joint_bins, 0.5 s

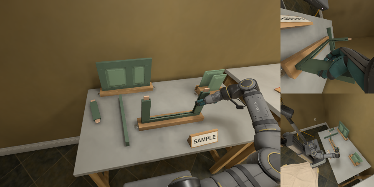R joints 91 81 97 69 144 -89 57, 451 -276 143, 55 6 -83, -9 100 2, 35, tips 14 14 105, 19 60 105, 4 62 105. Torso joints 462. Base. Camera 27 148 661, 73 -13 -67, -18 -98 0

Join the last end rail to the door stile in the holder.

128 129 127 128 127 128 127 114 126 96 139 130 149 135 128 143 133 128 128 128 128
